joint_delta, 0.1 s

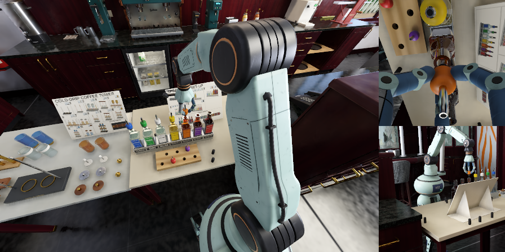R joints 1 25 91 0 58 46, 520 -7 1054, -1 0 -100, 69 -73 0, 24, tips 0 -18 146, 18 11 145, -18 11 146. Torso joints 305. Base. Camera 40 179 1552, 58 -26 -77, -41 -91 0

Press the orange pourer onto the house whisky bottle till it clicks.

R500506509500485501485t500520490i476487486m524486485 B500500500
